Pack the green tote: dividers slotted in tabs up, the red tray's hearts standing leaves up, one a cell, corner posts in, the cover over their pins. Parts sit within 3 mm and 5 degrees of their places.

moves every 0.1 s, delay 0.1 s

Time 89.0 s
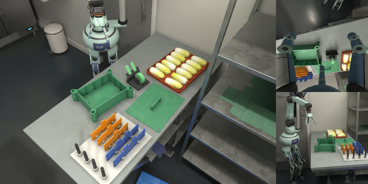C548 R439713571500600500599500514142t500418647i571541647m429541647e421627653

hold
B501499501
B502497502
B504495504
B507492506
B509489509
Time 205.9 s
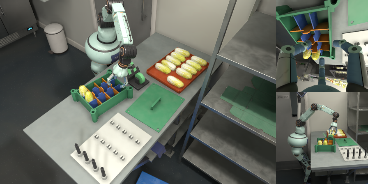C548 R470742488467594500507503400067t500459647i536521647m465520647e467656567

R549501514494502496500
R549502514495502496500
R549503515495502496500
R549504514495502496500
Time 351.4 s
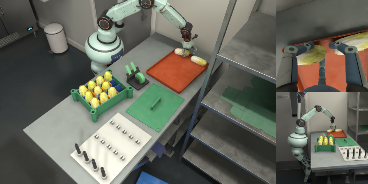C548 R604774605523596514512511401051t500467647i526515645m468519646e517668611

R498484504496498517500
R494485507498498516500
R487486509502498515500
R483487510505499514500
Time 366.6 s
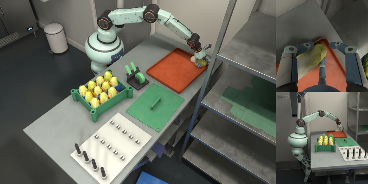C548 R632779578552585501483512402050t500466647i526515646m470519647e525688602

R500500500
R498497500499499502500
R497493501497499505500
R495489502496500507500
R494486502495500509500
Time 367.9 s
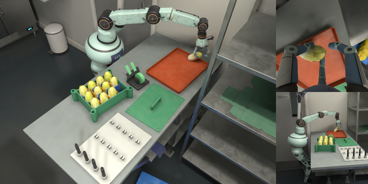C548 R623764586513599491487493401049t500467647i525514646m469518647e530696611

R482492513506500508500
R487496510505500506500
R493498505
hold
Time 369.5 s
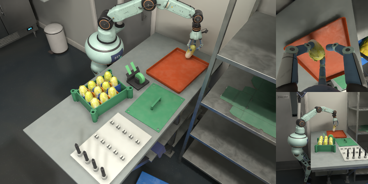C548 R610753594510599491486493401043t500468647i518510643m471519647e520671614

R469466478498506500500m509487496
R464471474498506500500
R462476473498506500500
R460478471498506499500
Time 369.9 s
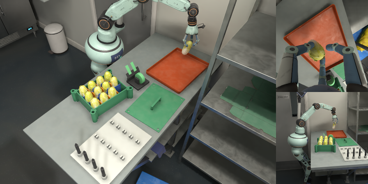C548 R598739585511599487478490403043t500468647i518510643m471519647e509656612

R459481471499506499500
R458483470498507500500
R458484470498507500500
R459486470498506500500
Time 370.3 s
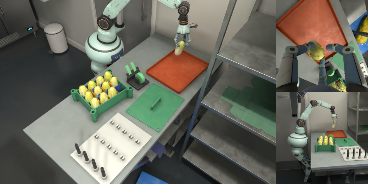C548 R582731574512598485470489405043t500468647i518510643m471519647e494644610

R458487470498506500500
R458488470498506500500
R458489470498506500500m508486496
R458490470498506500500
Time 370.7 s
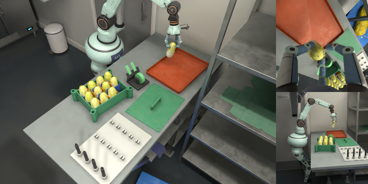C548 R564725561512597480461486409043t500468647i518510643m471519647e481637609

R458490470498506500500
R457491469498507500500
R457491469498507500500
R458492469498506500500
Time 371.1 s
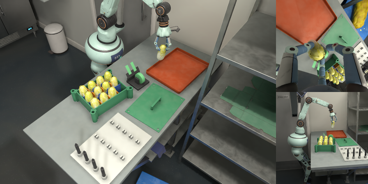C548 R543721545510597476451484414043t500468647i518510643m470518647e471633610

R456493469498506500500
R457494469498506500500
R457494469498506499500
R458495470498506499500
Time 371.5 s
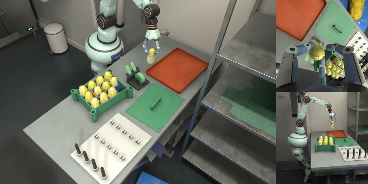C548 R525718532509596473444483419043t500468647i518510643m470518647e464630611

R457496470498507500500
R457496469497507500500
R457497468497506500500
R457498469498506500500
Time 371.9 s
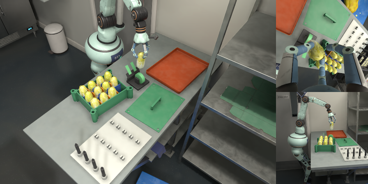C548 R506716519508595470436482426043t500468647i518510643m470518647e460630610

R457500469498506500500
R456502469498507500500
R459505470498506500500
R463511473498506500500
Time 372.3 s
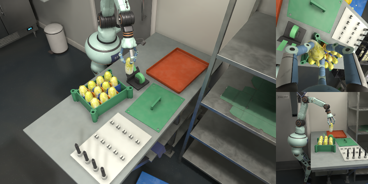C548 R487716505506594467429481432043t500468647i518510643m470518647e458631605

R470518478498505500500
R480523486498503500500
R491523494499502500500
R497517498
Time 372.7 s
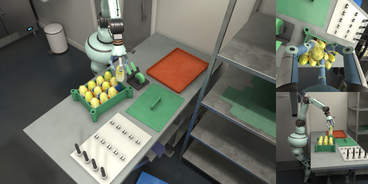C548 R474723495505593464425480438043t500468647i518510643m470518647e456633598

R499510499
hold
hold
hold
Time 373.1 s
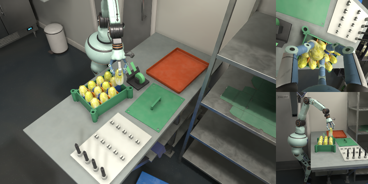C548 R473728494504593464424479438043t500468647i518510643m470518647e457634595

hold
hold
R500502501498500499500
R500504502497500499500
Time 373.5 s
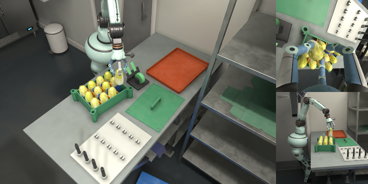C548 R473728495504593464424479438043t500468647i518510643m470518647e457634595

R499506503495500499500
R499510503495500498500
R500518503496500498500
R500527501
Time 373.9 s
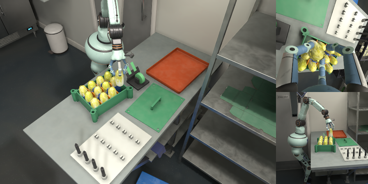C548 R473731495506590458423477440043t500468647i518510643m470518647e456633597

R500532500
R500533500
R500533500
R500531500
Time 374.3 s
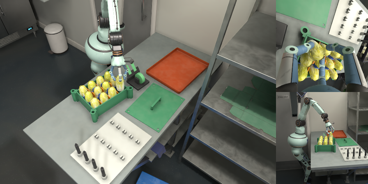C548 R473744496507590457423477440043t500468647i518510643m470518647e458636592

R500527501
R500519501
R500511500
R500506500
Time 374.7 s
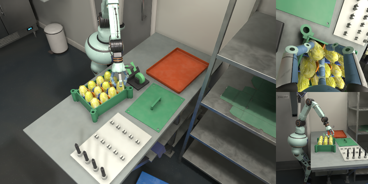C548 R473756496507590456423477440043t500468647i518510643m470518647e459640585

hold
hold
R500502500t500505499m505493498
Rt500499500m501500500
Rt500498500i502501500m498501500
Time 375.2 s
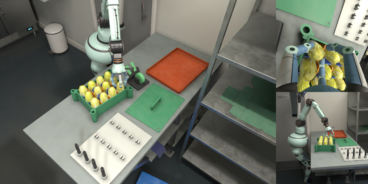C548 R473757496507590456423477440043t500468647i518510643m469518647e459640585

R500502499t500496500i504502500m496501500
Rt500493500i511506502m494502500
Ri512507503m494502500
Rt500497500i510506503m498500500
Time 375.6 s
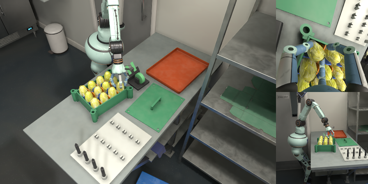C548 R473758495507590457423477440052t500463647i522513643m466520647e459641584

Ri507504502m502499500
Rt500501500m503498500
hold
R500500499
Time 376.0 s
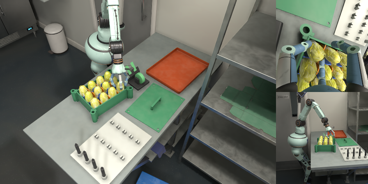C548 R473758495507590457423477440062t500460647i532519646m465520647e459641584

hold
R499500499
hold
hold
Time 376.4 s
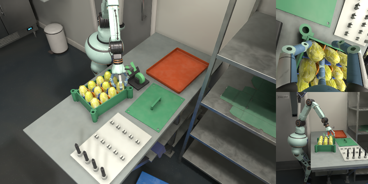C548 R473758495507590457423477440062t500461647i533519646m466520647e459641584

hold
R500494500
R500487500
R500477501
R499469500
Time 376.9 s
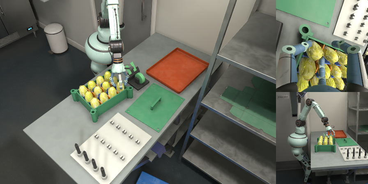C548 R473755495507590456423477440062t500461647i533519646m466520647e459640586

R494466497
R488467494
R479471489
R471474485
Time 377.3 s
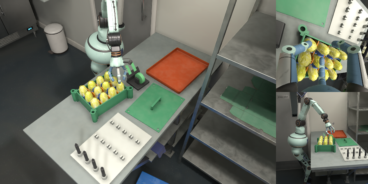C548 R470741494507590456423477440062t500461647i533519646m466520647e457636592

R467477483
R465476482
R465477483
R466478483499500501500
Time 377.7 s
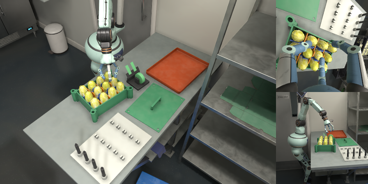C548 R457730487507590457423477440062t500461647i533519646m466520647e452635592

R468479483
R471480485
R477485489500500500500
R486491493
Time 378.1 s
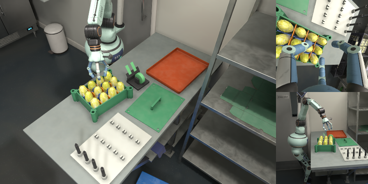C548 R443721480507590456424476440062t500461647i533519646m466520647e447636589

hold
R499499499
R500500500
hold
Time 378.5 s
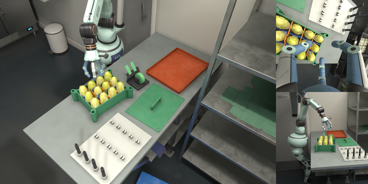C548 R439719478507590456424477440062t500461647i533519646m466520647e446637588

hold
R499501495502500501500
R497503489504499501500t500501499
R494509481509498502500t500505499i495497499m505497499
R492515475512497502500t500503500i498499500m503498500
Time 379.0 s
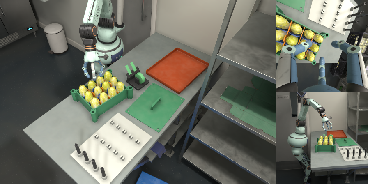C548 R439719477506590458424477439062t500461647i533519646m466520647e446638585

R492524474514496503500t500503500i496498500m504497499
R493531477515496504500t500500501i500500501m501500500
R496535484515496504500m500501500
R498538489515496503500t500499500
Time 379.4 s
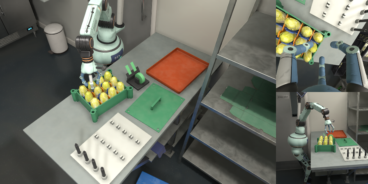C548 R435729466504598479428488431054t500465646i530517646m470517646e442654565

R499536493513497502500
R499531496510497502500m499500500
R500521498506498502500
R500511500
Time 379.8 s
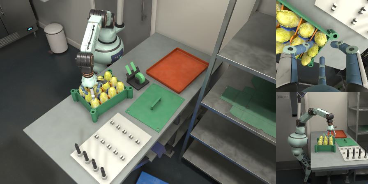C548 R435744464501600498432499426055t500464647i531518647m470518646e441673551

R500504500
hold
hold
hold
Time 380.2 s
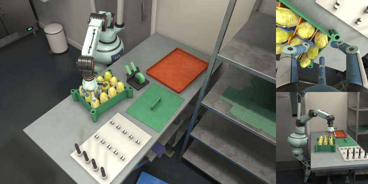C548 R435747463499600500433500426056t500464647i531518647m469518646e441675550

hold
R500503500
R500506500
R500512500
R500516501
